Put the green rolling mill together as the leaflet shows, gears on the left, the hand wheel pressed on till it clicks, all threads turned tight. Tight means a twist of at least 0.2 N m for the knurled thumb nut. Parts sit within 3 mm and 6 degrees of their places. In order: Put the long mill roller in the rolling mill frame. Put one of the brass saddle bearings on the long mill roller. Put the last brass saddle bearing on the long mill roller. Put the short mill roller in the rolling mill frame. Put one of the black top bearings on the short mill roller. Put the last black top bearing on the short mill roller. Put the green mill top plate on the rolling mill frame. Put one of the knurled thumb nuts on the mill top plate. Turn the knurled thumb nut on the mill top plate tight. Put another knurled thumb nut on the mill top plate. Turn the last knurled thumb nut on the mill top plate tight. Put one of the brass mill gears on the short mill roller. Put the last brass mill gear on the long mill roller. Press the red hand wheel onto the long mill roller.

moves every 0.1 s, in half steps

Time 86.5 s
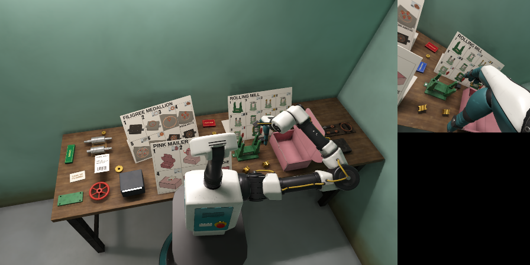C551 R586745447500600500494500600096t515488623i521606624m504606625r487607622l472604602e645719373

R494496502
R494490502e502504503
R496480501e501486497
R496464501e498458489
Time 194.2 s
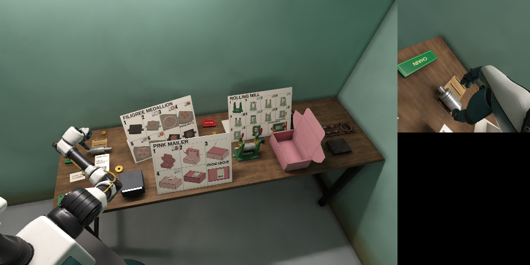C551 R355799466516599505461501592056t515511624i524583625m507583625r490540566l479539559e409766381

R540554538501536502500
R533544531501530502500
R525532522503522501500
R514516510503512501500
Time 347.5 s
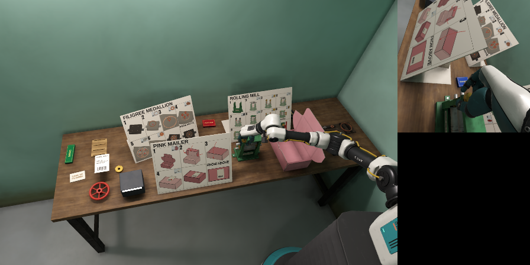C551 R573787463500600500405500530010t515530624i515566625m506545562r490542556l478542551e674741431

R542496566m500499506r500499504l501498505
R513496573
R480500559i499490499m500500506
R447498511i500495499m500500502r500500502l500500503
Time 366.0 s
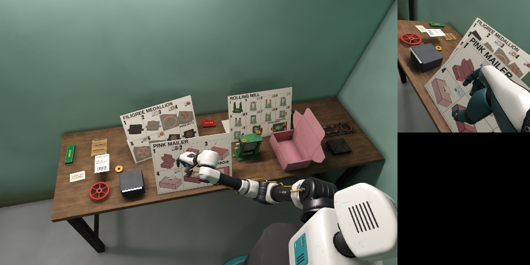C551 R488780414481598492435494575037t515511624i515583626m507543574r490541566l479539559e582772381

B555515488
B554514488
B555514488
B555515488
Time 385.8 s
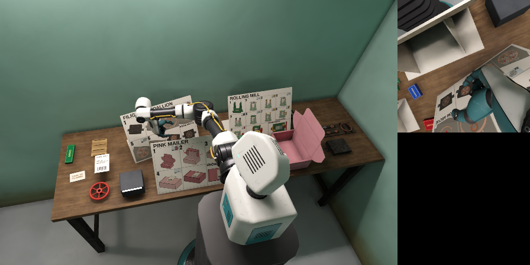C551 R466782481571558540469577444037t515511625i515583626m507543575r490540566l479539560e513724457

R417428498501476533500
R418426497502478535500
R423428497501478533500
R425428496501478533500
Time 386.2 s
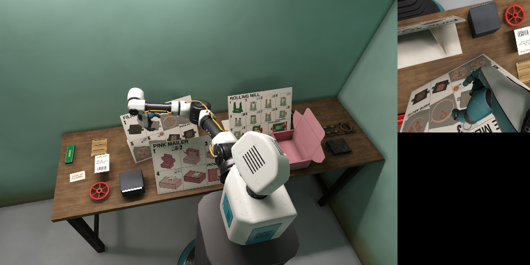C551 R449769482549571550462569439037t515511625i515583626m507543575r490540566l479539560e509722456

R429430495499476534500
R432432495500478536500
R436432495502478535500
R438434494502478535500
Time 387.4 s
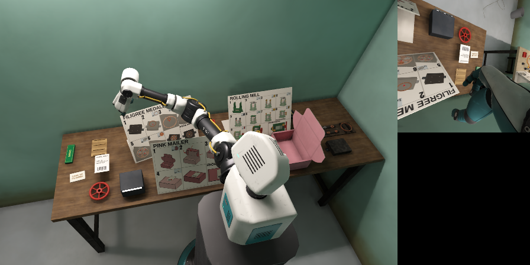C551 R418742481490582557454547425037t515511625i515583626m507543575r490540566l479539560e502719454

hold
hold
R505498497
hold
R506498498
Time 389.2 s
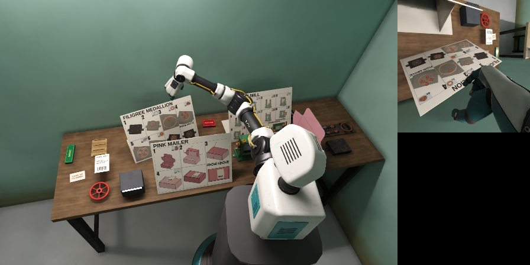C551 R486743513505582557437547439037t515511625i515583626m507543575r490540566l479539560e557717467

B438501423
B436501421
B433502417
B432502415
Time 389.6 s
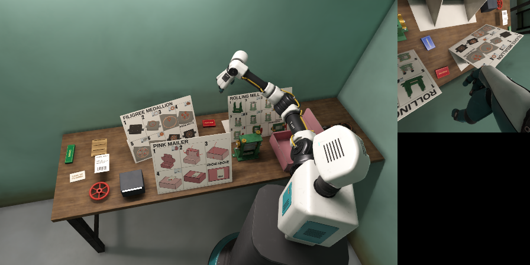C551 R556743527519582555424547455037t515511625i515583626m507543575r490540566l479539560e612717466

B432502415
B433502418
B435502420
B438501422
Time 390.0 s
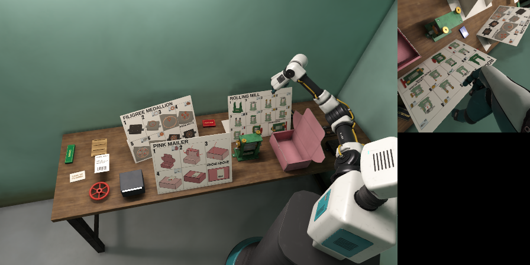C551 R630742524531582549416547474037t515511625i515583626m507543575r490540566l479539560e669717451

B441501426
B446501433
B451500440
B458500447
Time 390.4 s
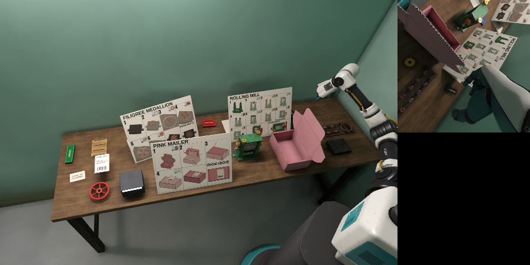C551 R686742508539582542412547491037t515511625i515583626m507543575r490540566l479539560e712717428

B464500455
B470500463
B478499473
B486499482
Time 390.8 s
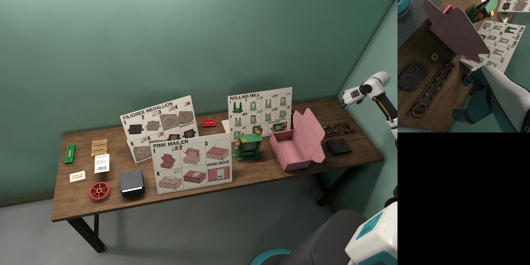C551 R713742496543582538412547500037t515511625i515583626m507543575r490540566l479539560e734718412

hold
hold
hold
hold
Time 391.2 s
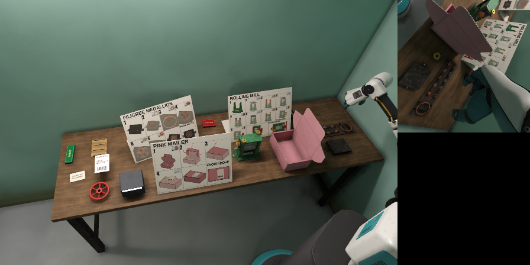C551 R714743496544582537412547500037t515511625i515583626m507543575r490540566l479539560e736718410

hold
hold
hold
hold
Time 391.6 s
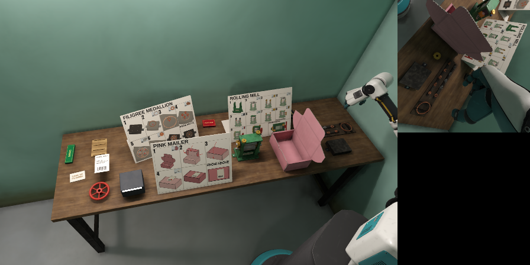C551 R715742496544582538412547500037t515511625i515583626m507543575r490540566l479539560e736718410

hold
R488526503501496504500
R477556508502492511500
R469586511506486515500
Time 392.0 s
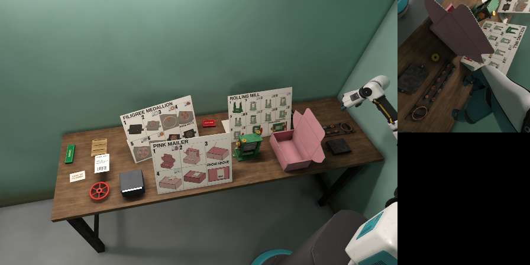C551 R712750497539583539410544498037t515511625i515583626m507543575r490540566l479539560e737719410

R466598511508484519500
R466604506510484522500
R465606502511484524500
R471606496514484524500
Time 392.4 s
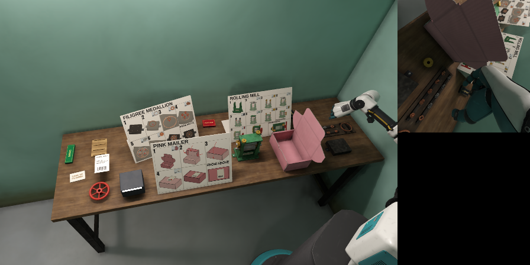C551 R705770499523585548405531490037t515511625i515583626m507543575r490540566l479539560e740721406

R472606490517484525500
R473608482521484527500
R473606475522484529500
R475606466523486528500
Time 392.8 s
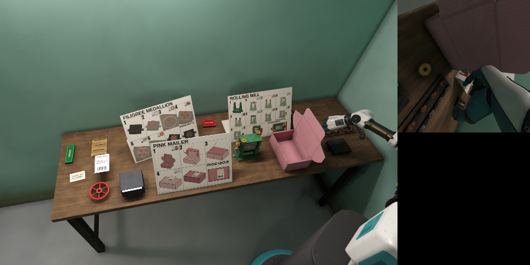C551 R699791497502580560403515483037t515511625i515583626m507543575r490540566l479539560e744724402

R477602462525490526500
R478598460526492524500
R478586460523494520500
R478568467520494515500
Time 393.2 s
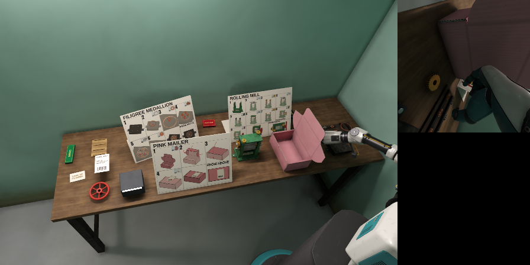C551 R695810490488569571402503480037t515511625i515583626m507543575r490540566l479539560e745734396

R480550475515496512500
R487528485510498508500
hold
hold
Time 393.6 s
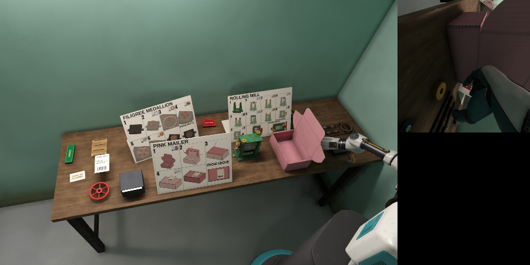C551 R693815488484564575402500479037t515511625i515583626m507543575r490540566l479539560e744740393

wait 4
R497496499
hold
R497496499
hold
hold
R499518496
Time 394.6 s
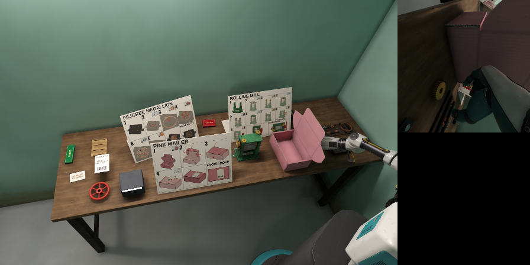C551 R692815488484564575402500479037t515511625i515583626m507543575r490540566l479539560e743740393

R501538494
R502554492
R499550496
R498542497499500498500
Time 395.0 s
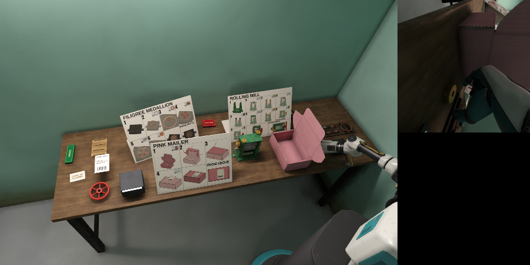C551 R693824487484564575402500479037t515511625i515583626m507543575r490540566l479539560e738748392

R497530499
R499516498
R499504496500500500500
R498496497
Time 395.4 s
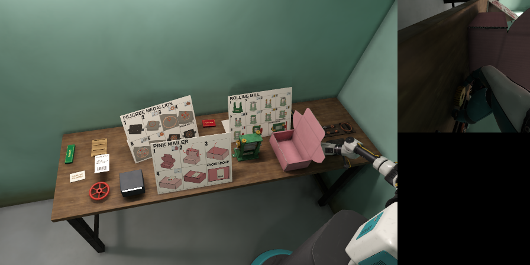C551 R693829487484565575402500479037t515511625i515583626m507543575r490540566l479539560e734751392

hold
hold
R499496498t500504500i500496500
hold
Rt500504500
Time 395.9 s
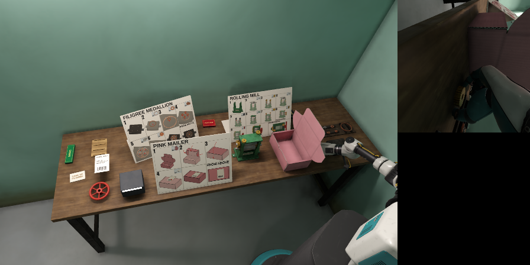C551 R693829487484565575402500479033t515513625i515580626m507543575r490540566l479539560e734751392

Rt500504500i500495500
Rt500504500i500495500
Rt500504500i500494500
Rt500504500i500493500
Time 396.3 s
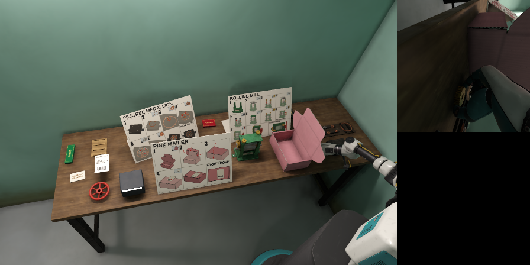C551 R693829487484565575402500479026t515518625i515574626m507543575r490540566l479539560e734751392

Rt500504500i500493500
Rt500501500i500498500
Rt500505499i500493498m500500499r500500499l500500499
Rt500511498i501488497m500500497r500500497l500500497
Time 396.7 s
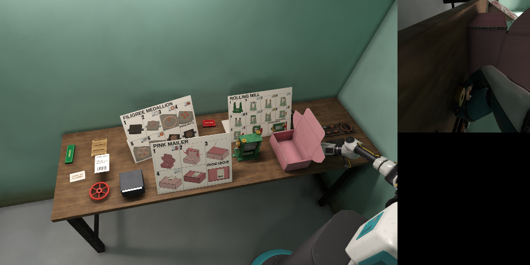C551 R693828487484565575402500479024t515519625i515572626m507543574r490540566l479539560e734751392

Rt501516497i502484496
R499478498m500500497r500500497
R499446498t501516497i502484497m500500497r500500497l501501498
R497414507i502484496m500500497l501501498
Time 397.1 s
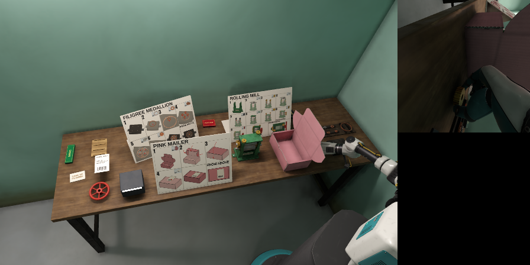C551 R693825487484565575402500479022t515520624i515571626m507543571r490540562l479540556e737749392

R494396516m500500497r500500497l501501498
R492388532500498500500m500500497r500500497l500500498
R490390543
R489390551498498501500i502485496m500500497r500501497l500500498
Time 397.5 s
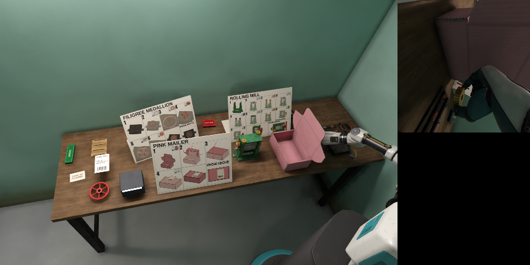C551 R692805493483565574402500478022t515519625i515570626m507543567r490540559l479540554e744735396

R490392553
R491390552m500500497l500501498
R492388549
R491388544502500499500m500501498r500501499
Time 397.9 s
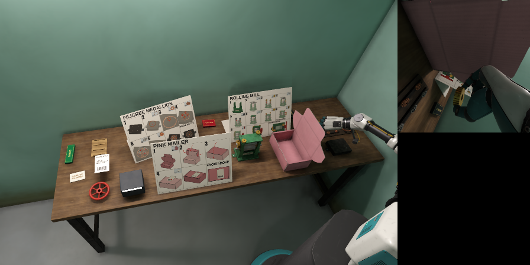C551 R690785503482565574403499477022t515519625i516570626m507544564r490541557l478541552e743727402

R493386543
R492388539503500501500
R494392538m500501500r499502499
R494400533503502501500
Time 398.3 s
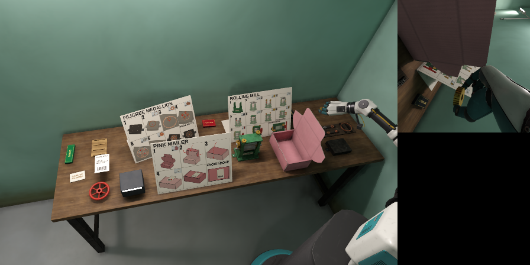C551 R689764512482565574403500477023t515519625i516570626m507545563r490542556l478541551e739724406

R495412528503502501500
R494436516503502501500
R499464506
R499488498
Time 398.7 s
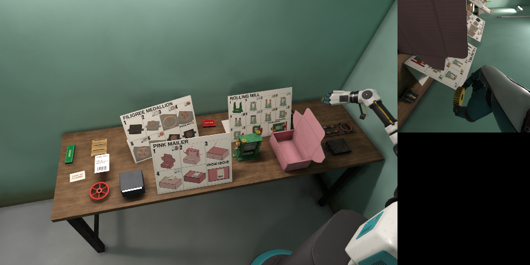C551 R689752516483564575402500478023t515519625i516570626m507545563r490543556l478541551e735724409

hold
hold
hold
hold
R498494494
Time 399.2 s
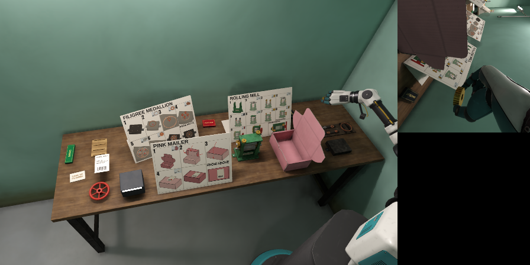C551 R689752516483564575402500478023t515519625i516570626m507545563r490543556l478541551e735724409

R499494491
hold
hold
hold
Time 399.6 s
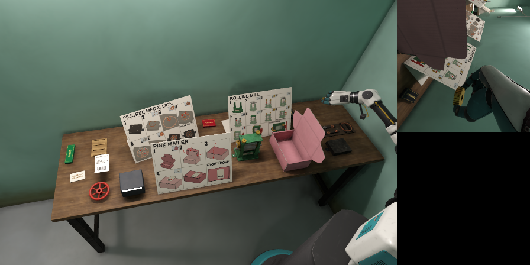C551 R689752516483564575402500478023t515519625i516570626m507545563r490543556l478541551e736723409

hold
B503500504
B507500510
B513500517
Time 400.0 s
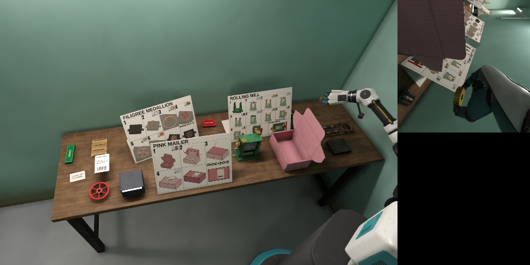C551 R684752517481563575403499476023t515519625i516570626m507545563r490543556l478541551e734723411

B518500525
B523500533
R494500502 B528501540
B533501546
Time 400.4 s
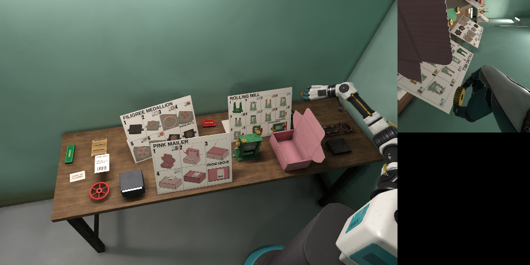C551 R656752526474563573406499467023t515519625i516570626m507545563r490543556l478541551e718723423

B537502551
B541502557
B544502561
B547502566
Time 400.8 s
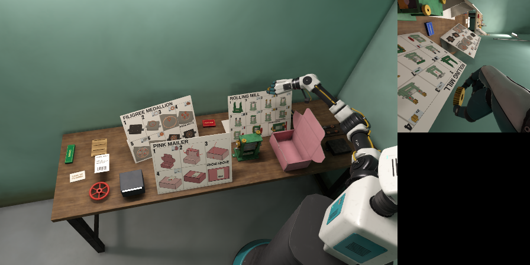C551 R606752534462563567413499451023t515519625i516570626m507545563r490543556l478541551e687723442

B550503569
B552503572
B552503573
B552503574
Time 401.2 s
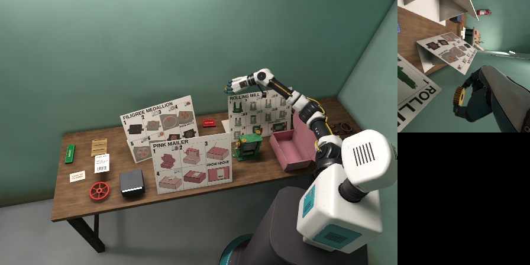C551 R544752533449564558425499434023t515519625i516570626m507545563r490543556l478541551e643723459

B553503574
B553503574
B551503572
B550503571
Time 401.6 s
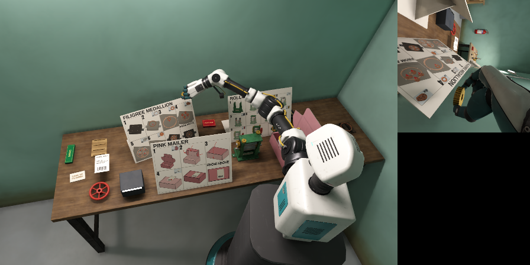C551 R482752517438564546441499420023t515519625i516570626m507545563r490543556l478541551e595723467

B548502568
B545502563
R507492496501500502500 B543502559
R505494497 B538502553
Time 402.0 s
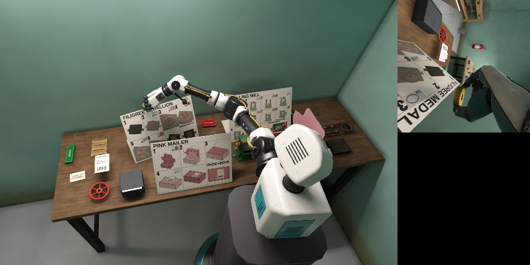C551 R433752494431564534456500410023t515519625i516570626m507545563r490543556l478541551e552723465

B535501549
B531501543
B525501535
B521500529
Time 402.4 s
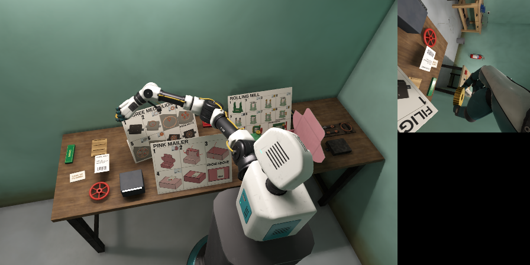C551 R404752474427564525467500406023t515519625i516570626m507545563r490543556l478541551e524723459

B515500522
B510500515
hold
hold
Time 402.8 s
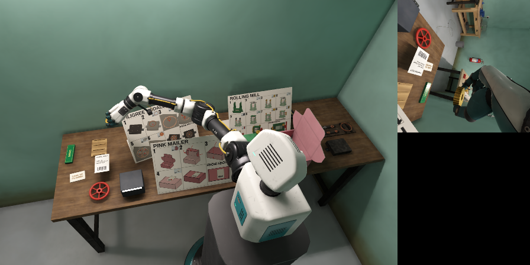C551 R396752467426563523470500404023t515519625i516570626m507545563r490543556l478541551e514723456

hold
hold
hold
hold
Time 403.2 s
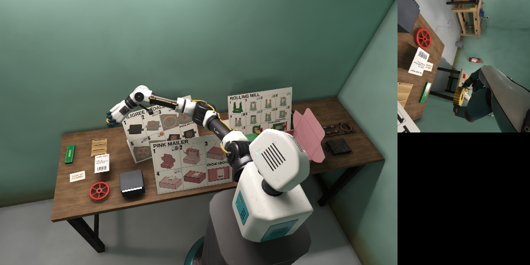C551 R397752468426563523470499405023t515519625i516570626m507545563r490543556l478541551e514723456

hold
hold
hold
R523510499498496489500
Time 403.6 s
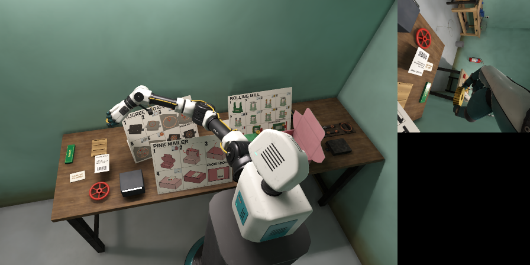C551 R397752468426563523470500404023t515519625i516570626m507545563r490543556l478541551e514723456

R543524500495490479500
R562536502494486470500
R570540503495484467500t502516497i501486497
R579544507495482465500
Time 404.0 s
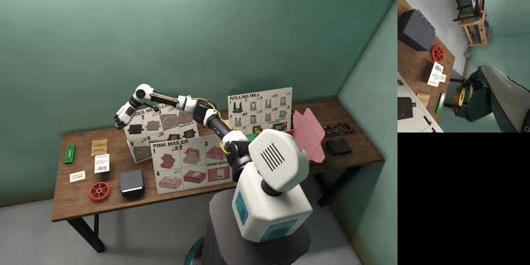C551 R408760469438577514479501402023t516519625i515570626m507545563r490543556l478541551e515721457

R585544508494482463500
R590546509494482463500
R593546509494482463500
R598548509494482463500
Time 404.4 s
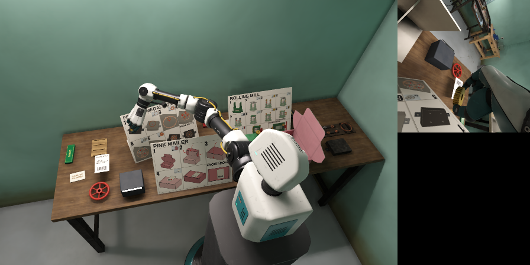C551 R426771471457590504492501400023t517520625i515571626m507545563r490543556l478541551e516720457

R600548509494482463500
R603548505496482462500
R603548503496482462500t499516496i502485496
R605548499496482462500
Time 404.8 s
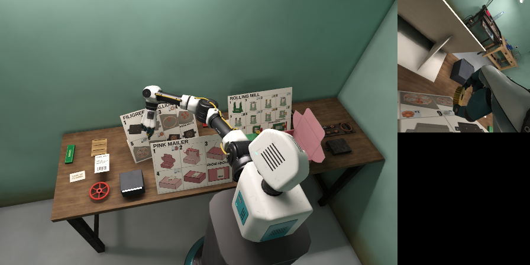C551 R445781473480598498504499400023t516520624i514571626m507545563r490543556l478541551e518721458

R603550495496482462500
R605550492498482461500
R606550489499484462500
R608548488499484462500
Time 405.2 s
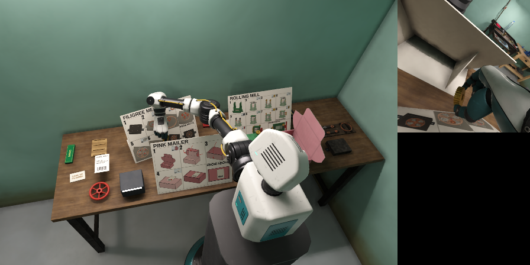C551 R466792472505600495514495401023t515520624i514571625m507545563r490543556l478541551e521723459

R610546491498484465500
R610544495498484465500
R611540500498484468500
R612534501499486469500
